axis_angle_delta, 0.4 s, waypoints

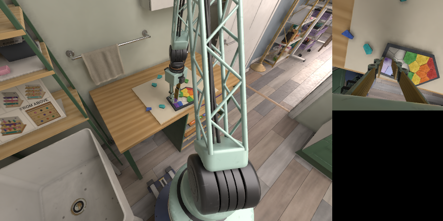R 565 -307 71, 0 0 -100, 12 -99 0, 33. Base. Camera 41 164 784, 50 -38 -77, -60 -80 0

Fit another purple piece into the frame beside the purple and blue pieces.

position: 0.0 0.0 -0.3; rotation: -0.58 -0.71 0.39 0.2; gripper: 1.9
base: 0.0 0.0 0.0
